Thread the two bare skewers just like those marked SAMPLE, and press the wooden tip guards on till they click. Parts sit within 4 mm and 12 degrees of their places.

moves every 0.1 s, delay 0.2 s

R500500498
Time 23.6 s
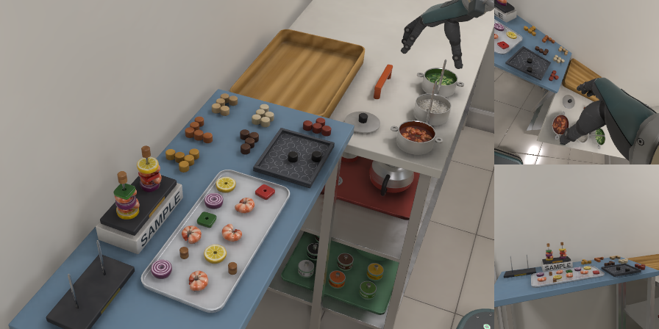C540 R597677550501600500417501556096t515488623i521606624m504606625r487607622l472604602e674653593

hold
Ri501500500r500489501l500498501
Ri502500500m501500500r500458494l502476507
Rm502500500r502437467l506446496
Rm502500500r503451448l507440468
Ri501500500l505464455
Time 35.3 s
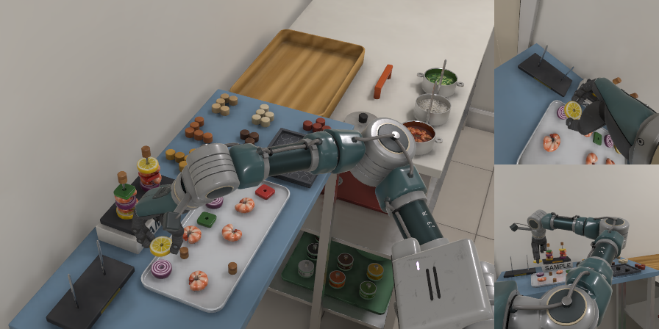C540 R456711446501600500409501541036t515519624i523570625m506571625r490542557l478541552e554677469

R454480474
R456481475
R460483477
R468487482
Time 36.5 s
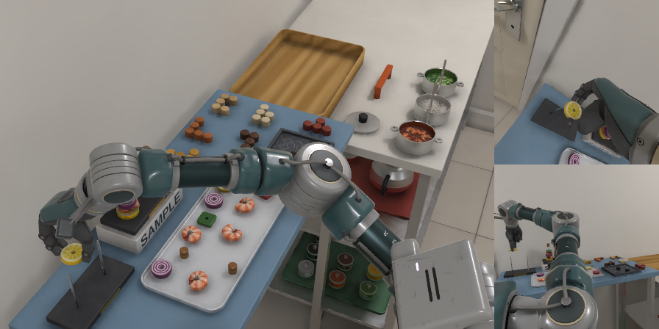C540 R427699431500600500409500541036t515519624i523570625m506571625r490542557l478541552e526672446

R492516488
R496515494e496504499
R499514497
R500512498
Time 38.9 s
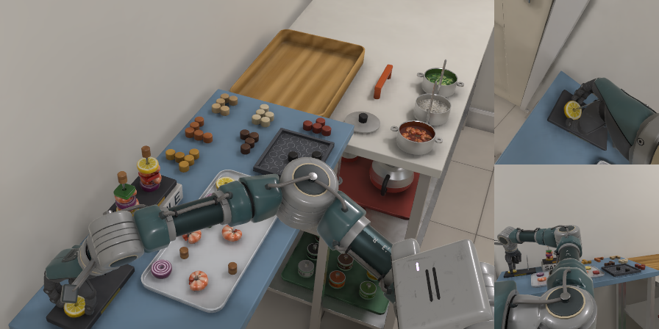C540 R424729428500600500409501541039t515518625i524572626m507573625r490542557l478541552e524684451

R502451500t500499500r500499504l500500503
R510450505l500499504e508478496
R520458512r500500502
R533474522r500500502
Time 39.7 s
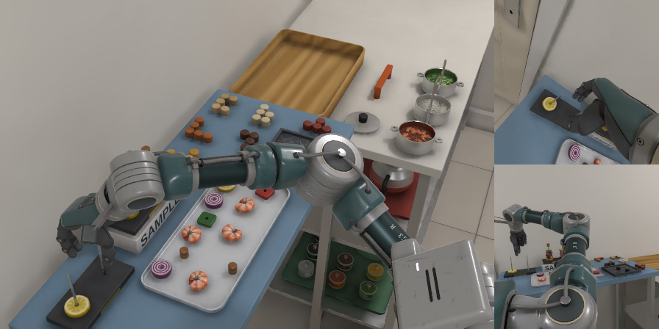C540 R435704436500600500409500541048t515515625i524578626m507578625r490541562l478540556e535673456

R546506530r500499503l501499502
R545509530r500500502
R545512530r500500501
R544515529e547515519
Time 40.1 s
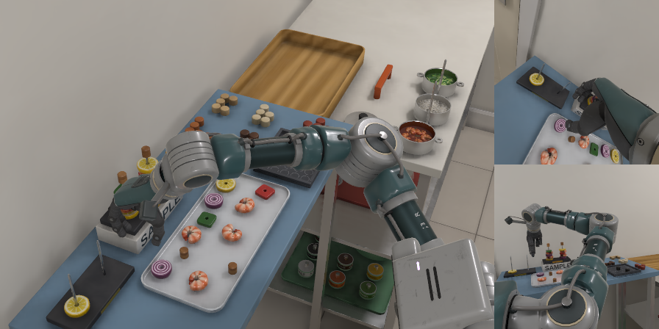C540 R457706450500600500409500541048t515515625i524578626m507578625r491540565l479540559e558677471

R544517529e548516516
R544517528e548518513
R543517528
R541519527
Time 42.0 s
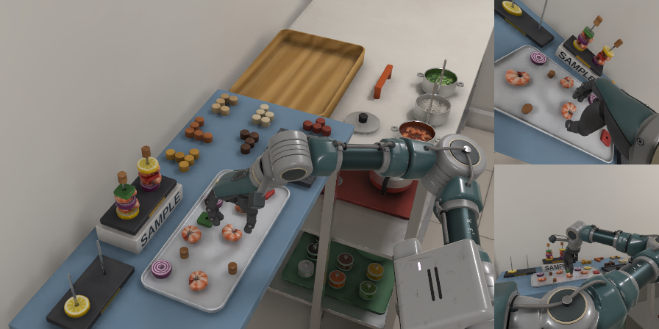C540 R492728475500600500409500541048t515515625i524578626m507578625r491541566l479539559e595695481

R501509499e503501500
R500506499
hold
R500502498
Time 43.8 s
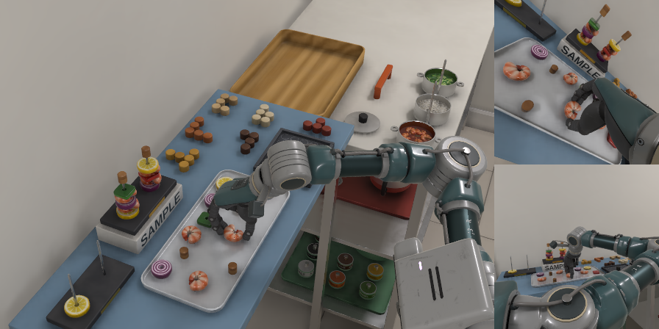C540 R492732475500600499409501541036t515518625i524570625m507570625r490541563l479539557e595696481

Rl500500498
Rr500500497l500500498
hold
Ri499496499r500501498l500501498
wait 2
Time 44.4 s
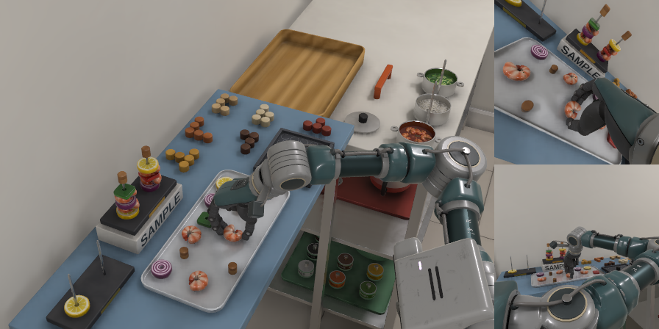C540 R492732475500600500409500541035t515519624i524569625m507569625r490541559l479540553e595696481

R500489498r500501499l500501499
R498477497
R486467489
R473468480
R461473472e457477495
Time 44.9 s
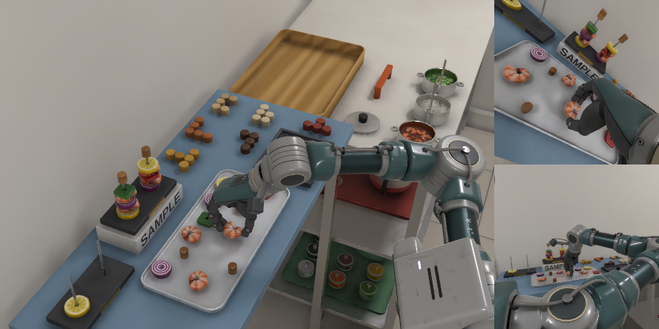C540 R491727475500600500409500541035t515519624i524569625m507569625r490542557l478541552e592693480

R457480469e454477492
R455482467e452479489
R455483468e451482486
R455483468
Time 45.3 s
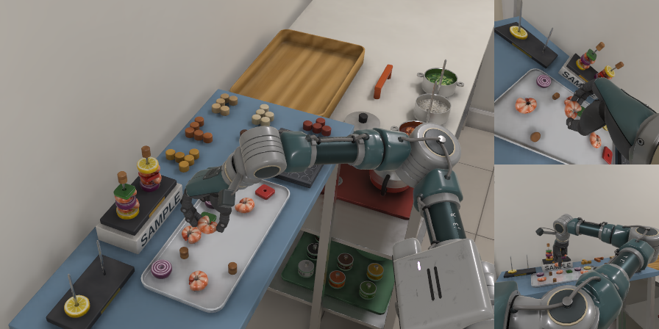C540 R475717464501600500409501541035t515519624i524569625m507569625r490542557l478541552e573684478

R455483468
R455483467
R455483468e454486473
R455483468e456487469
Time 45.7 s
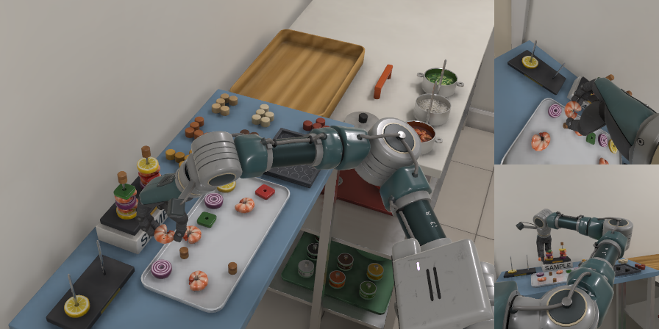C540 R457710452501600500409501541034t515519624i524569625m507569625r490542557l478541552e553678469

R456483468e456489466
R457484469e459494464
R461485472e462495463
R470489478
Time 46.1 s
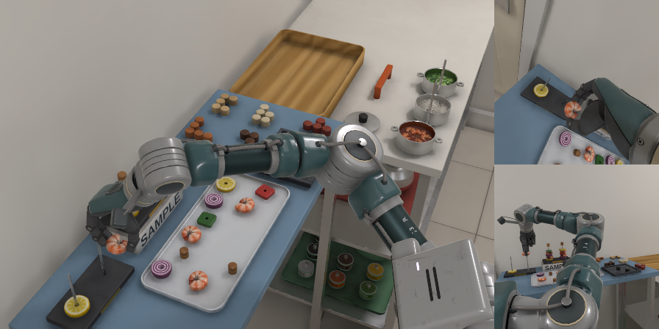C540 R440704441501600500409501541034t515519624i524569625m507569625r490542557l478541552e540673460

R480492484
R490496492
hold
hold
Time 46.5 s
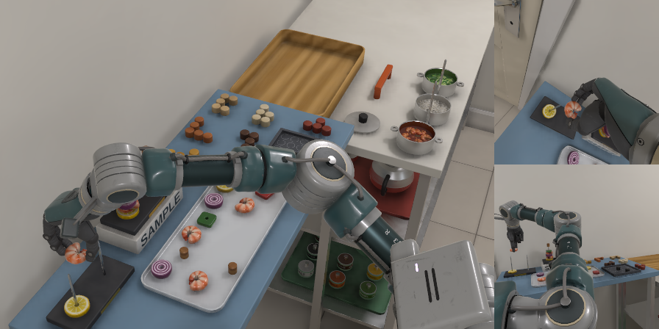C540 R427700432501600500409501541034t515519624i524569625m507569625r490542557l478541552e527672447

hold
hold
R495505493
R490512488t500507499
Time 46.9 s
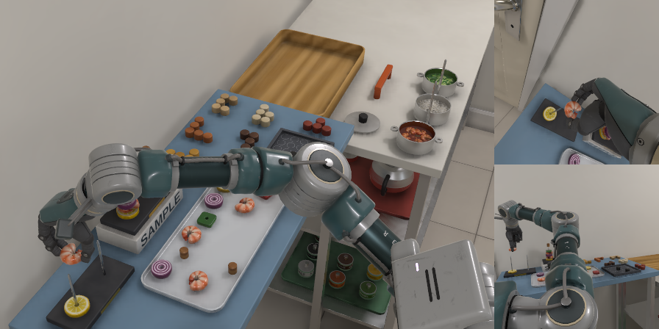C540 R426699431500600500409500541034t515519624i524569625m507569625r490542557l478541552e526672446

R490516488
R496515494
R500513498
R501514499
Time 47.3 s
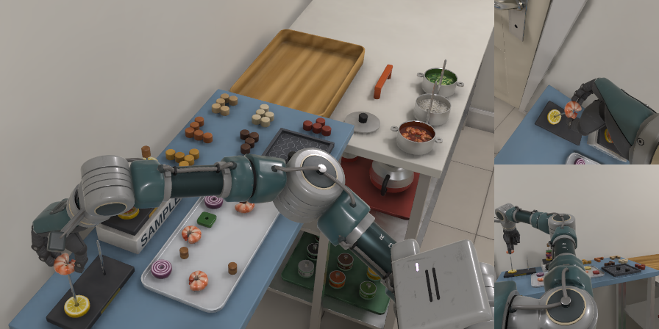C540 R423703428500600500409501541035t515519624i524569625m507569625r490542557l478541552e524674444

R500520499
R500527499e500510507
R500533499e500512508
R501535498e499513507
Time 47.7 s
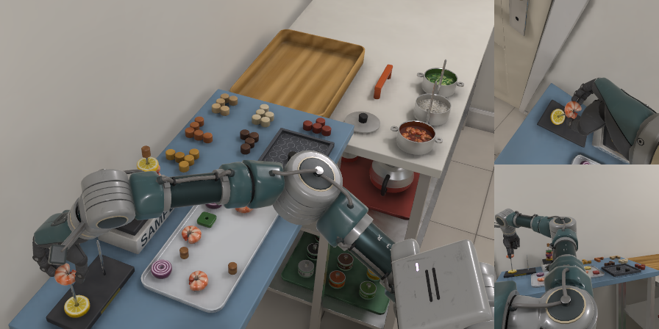C540 R423710428500600500409500541034t515519624i524569625m507569625r490542557l478541552e523677446

R501532498
R501525499
R500513499
hold
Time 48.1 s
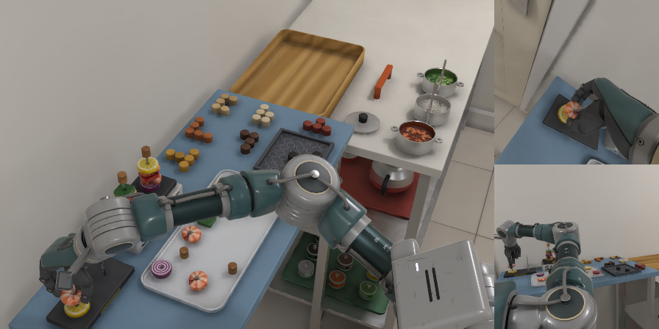C540 R423724428500600500409500541034t515519624i524569625m507569625r490542557l478541552e524681449

hold
hold
R501500499t500506500i500498500
Rt500502500i500499500m500499500
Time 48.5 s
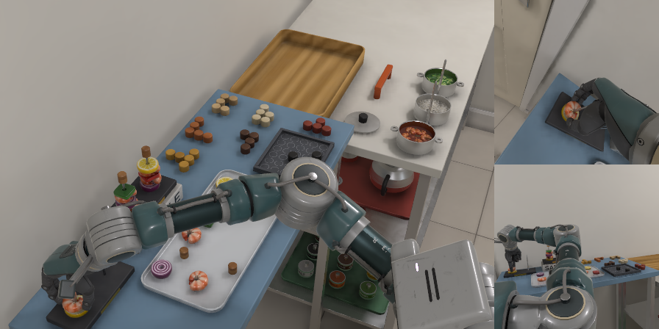C540 R423727428500600500409500541034t515519624i524569625m507569625r490542557l478541552e524683450

Rt500499500i500501500m500501500
R500497499i500501500m500501500
R500487499t500498500i500502500m500502500
R500476498t500498500i500503500m500503500
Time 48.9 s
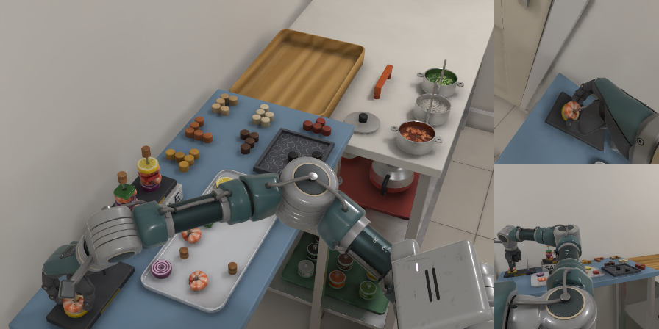C540 R423727428500600500409500541038t514518624i524570625m507570625r490542557l478541552e524683450

R501466498501499500500t500497500i500503500m500504500
R501461498501496500500t500498500i500505500m500505500r500500502l500499502
R502463500500491500500t501500500l501498503e504489497
R504469501500485500500r500499506l500499502e506492502
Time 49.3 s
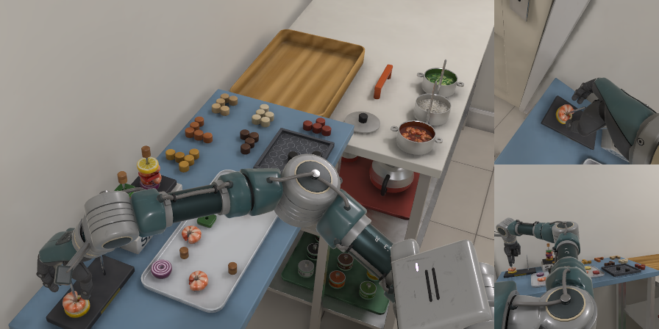C540 R423717428500600500408500540043t514515624i524574625m507574625r490542557l478541552e524680448

R508477505500482500500l501498503
R513483507500481500500r500500503l501498503
R517492510500482500500r500500502
R519499510500482500500r500500502l500500502
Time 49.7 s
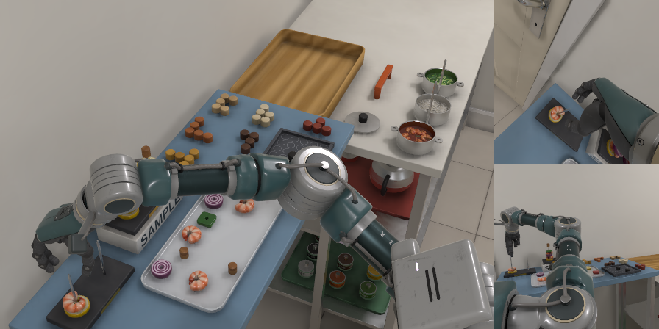C540 R425705429500600500402500520046t515516624i524577625m507577625r490541563l479539556e526676449

R518504510500481500500m500501500
R517506509500481500500r500499501
R517507509500481500500l500501501
R517507509500482500500
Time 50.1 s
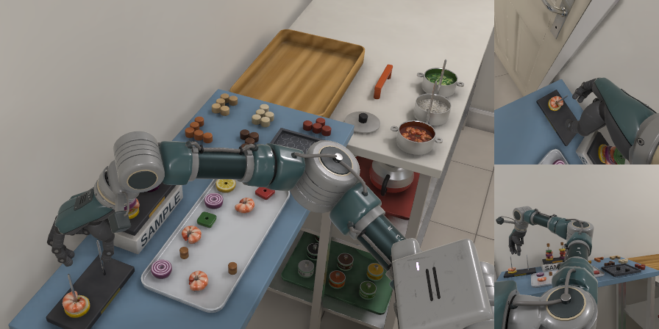C540 R432705434500600500400500494046t515516624i524577625m507577625r490541565l479538558e532680457

R517507509500482500500e511512513
R516508508500481499500
R516508509500481499500
R516508509500481500500
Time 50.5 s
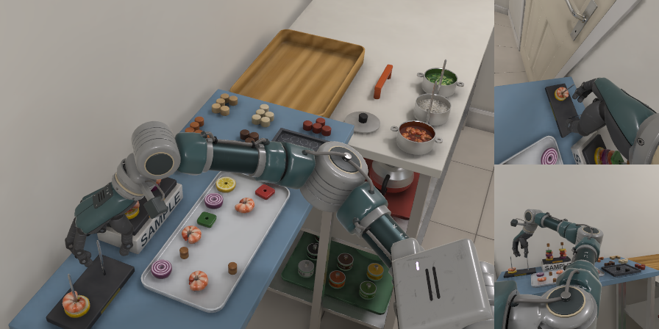C540 R439708438499600500405499469046t515516624i524577625m507578625r490540566l479539559e537686464

R516508509501482500500
R517509509501482500500
R517509509500482499500
R517509510500481499500
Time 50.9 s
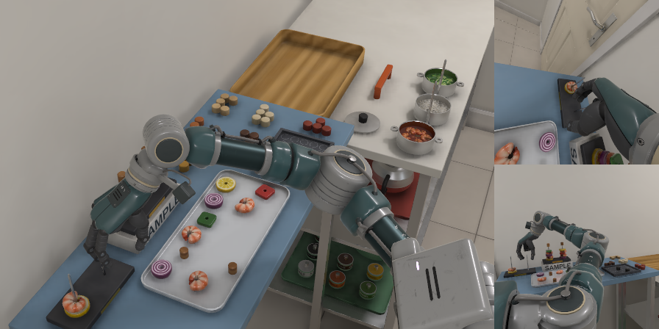C540 R446711442499600500417500445046t515516624i524577625m507578625r490540566l479539559e540691467

R518509510500481500500
R518511510500481500500e504508504
R519514510500482500500
R518516510501483499500
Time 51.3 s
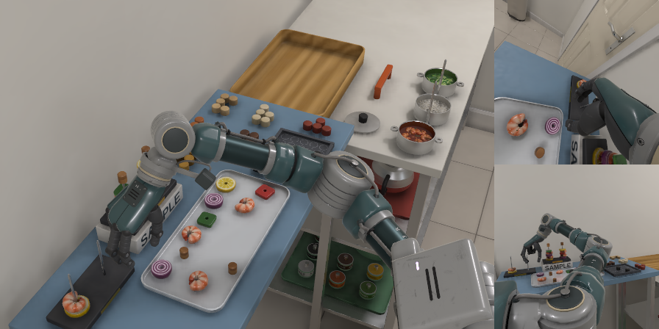C540 R454716447499600500437499423046t515516624i524577625m507578625r490540566l479539559e543697470

R514518507501488499500
R508517503
R503511500
R501503500500500500500
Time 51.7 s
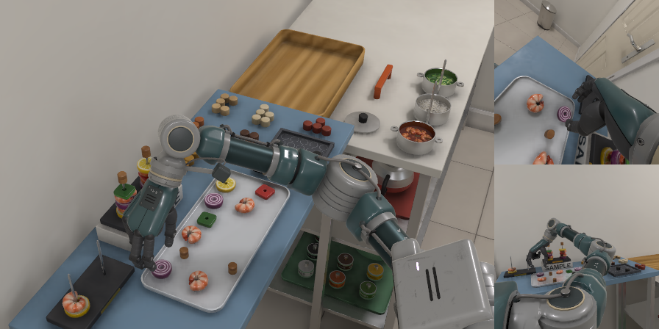C540 R459722450500600500451500413046t515516624i524577625m507578625r490540566l479539559e544700471

hold
hold
R500500498
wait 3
R500507500
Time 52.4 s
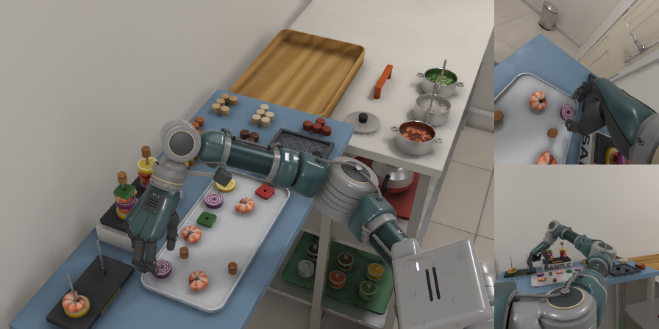C540 R459724451500600500451500413046t515516624i524577625m507578625r490540566l479539559e545701472

R499515501
R499518502
R500514500
R501511499
R501509498
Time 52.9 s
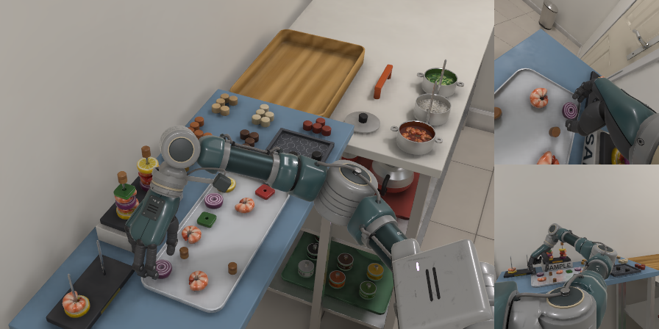C540 R459730452500600500451500413046t515516624i524577625m507578625r490540566l479539559e546705473

R500505499
R500503499i500501500
hold
Rt500501500m499500500
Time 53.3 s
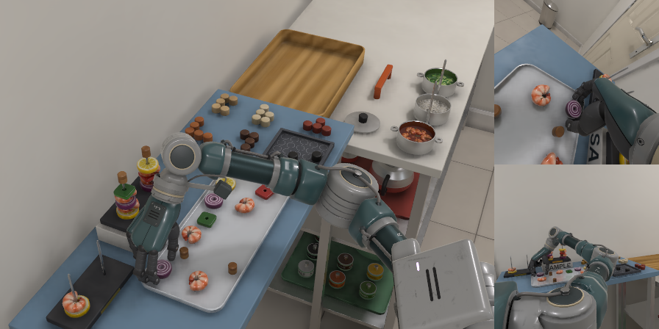C540 R459732452500600500451500413046t515516624i524577625m507578625r490540566l479539559e546706473

hold
Rt500505500i500496500m500495500
R500502499
Rm500495500
Rt500505500i500496500m500495500
Ri500496500
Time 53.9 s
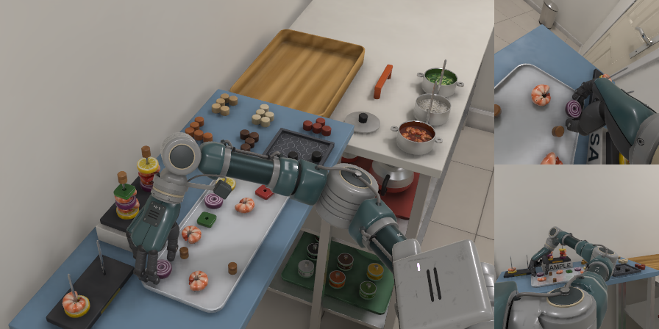C540 R459732452500600500451500413042t515518624i524575625m506574625r490540566l479539559e546706473

Rt500505500i500496500
R501502498t500503500i499500500m500499500
Rt500507499i499500500m500497499r500501498l500500498
Rr500500497l501500497
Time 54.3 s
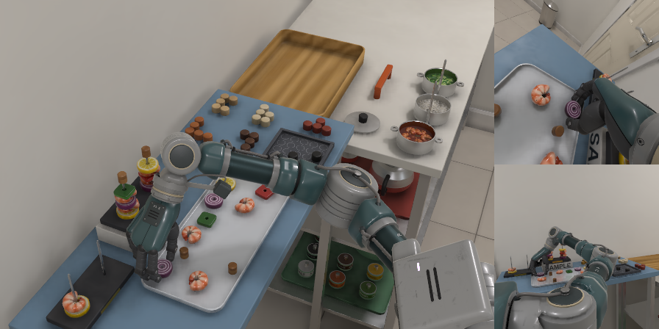C540 R459732452500600500451500413036t515519625i524571625m506570625r490540566l479539559e546706473

Rt501509499i500498500m500495499
Ri500497500r500500497l501501498
R500500499r500500497l500500498
R500491499
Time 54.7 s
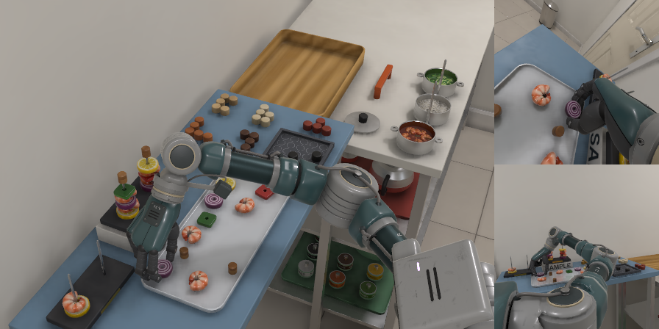C540 R459732452500600500451500413034t515521624i523571625m506570625r491540563l479539557e546706473

R500480498500501500500r500500497l500500498e498488498
R498472496500507500500e499484498
R495473494500514500500e501484499
R491478492500518500500m500495498r499501499l500501499
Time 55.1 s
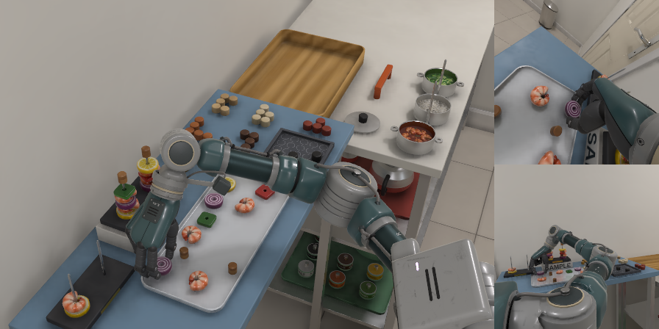C540 R459729452500600500450500413033t516521625i523570625m507570626r491540560l479539554e545704473

R489482492500519501500
R488485490500519501500
R487486490500519500500r500502499l500501499
R487487490500518500500
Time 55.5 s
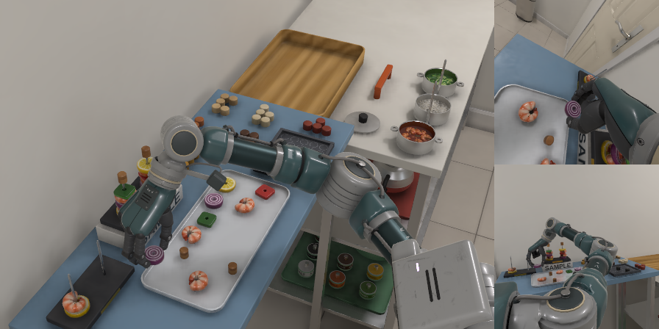C540 R455720449500600500433500426033t516521625i523570625m507569625r490541558l479540553e546698472

R488488491500518500500
R489488491500519501500
R489488490500519501500e498485496
R488488490500519501500
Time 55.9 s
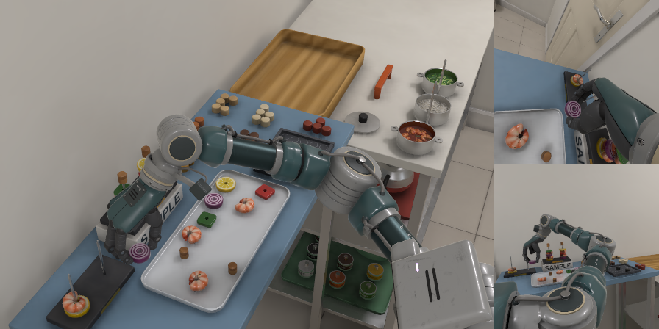C540 R450715446500600500416500446033t516521625i523570625m507569625r490543557l478541552e545694471

R488488491500519500500
R488489491500519500500
R488488491500519500500
R488489490500518500500
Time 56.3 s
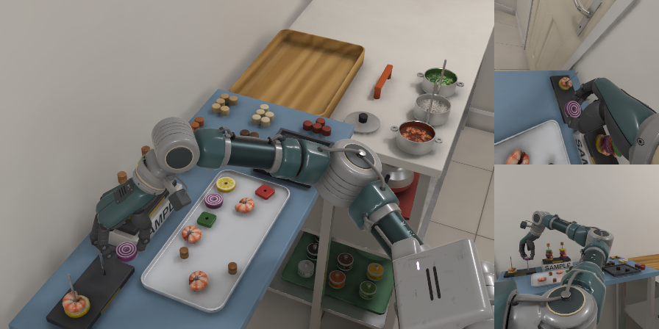C540 R445710443500600500404500471033t516521625i523570625m507569625r490543557l478541552e544688469

R488488490500518500500
R487489490501519500500e490484485
R487489489501519501500e488482483
R486490489500519501500e486484481
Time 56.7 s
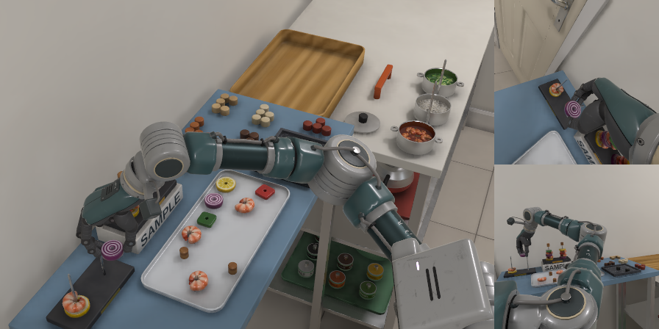C540 R440706440500600499400500496033t516521625i523570625m507569625r490543557l478541552e540682464

R485490488500519500500
R483491487500519500500
R481492486500517500500
R482495487500512500500
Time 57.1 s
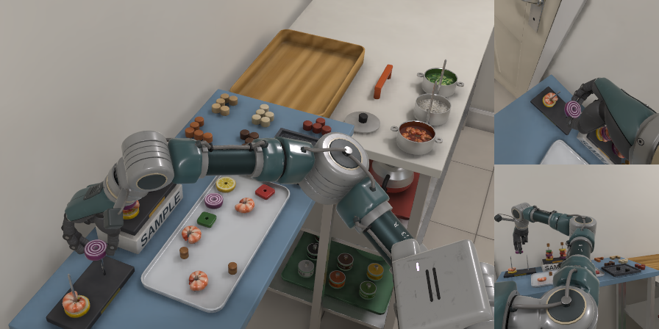C540 R433701435500600500404500527033t516521625i523570625m507569625r490543557l478541552e532674454

R484497488501507500500
R491498492
Rt499507498i500498499m499496499
hold
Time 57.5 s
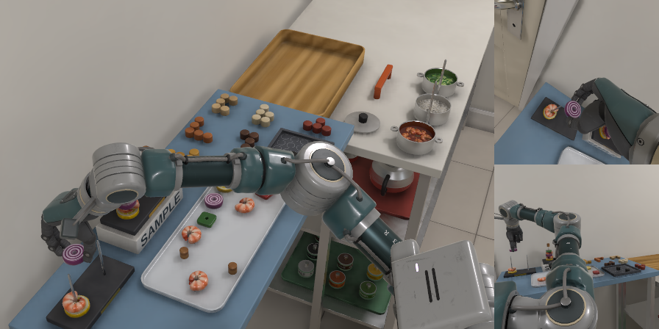C540 R427699431500600500409500541033t516521625i523570625m507569625r490543557l478541552e526672447

hold
hold
hold
R497507494
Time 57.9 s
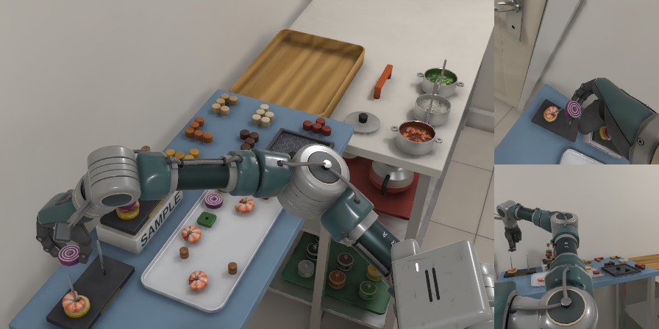C540 R426699430500600500409500541033t515522624i524570625m506569625r490543557l478541552e526672446

R495513491
R495517491
R498514495
R500513498
